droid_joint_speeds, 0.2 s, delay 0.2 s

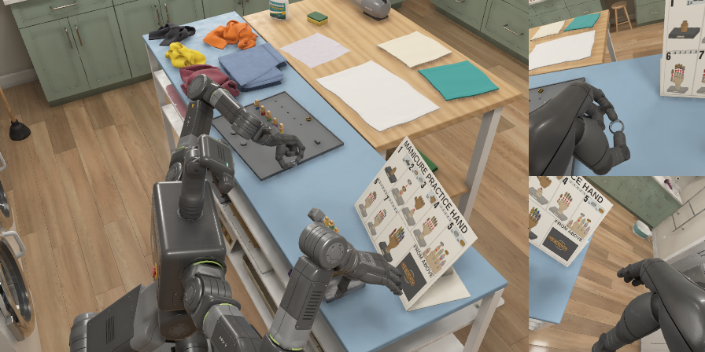R joints 156 69 -86 94 -83 108 -154, 412 -400 322, 0 0 -100, 100 0 0, 96, tips 15 -12 123, 21 106 124, 4 106 125, -13 107 122, -28 104 102. L joints 148 61 -95 136 88 -88 112, 419 188 173, 20 -34 -92, -87 -49 0, 8, tips 18 -30 106, 18 -62 108, 6 -45 63, -10 -42 56, -22 -42 51. Torso joints 145. Base. Camera 90 -1026 1296, 14 72 -68, 97 -23 -5

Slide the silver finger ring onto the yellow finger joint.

[0.01, 0.00, 0.00, 0.00, 0.00, 0.00, 0.00, 0.00, 0.000, 0.000, 0.000, 0.000, 0.000, 0.000, 0.000, 0.000, 0.000, 0.000, 0.000, 0.000, 0.000, 0.000, 0.000, -0.03, -0.75, 0.16, -0.36, 0.07, 0.08, 0.21, 1.00, 0.000, 0.000, 0.000, 0.000, 0.000, 0.000, 0.000, 0.000, 0.000, 0.000, 0.000, 0.000, 0.000, 0.000, 0.000, -0.001, 0.000, 0.000, 0.00]
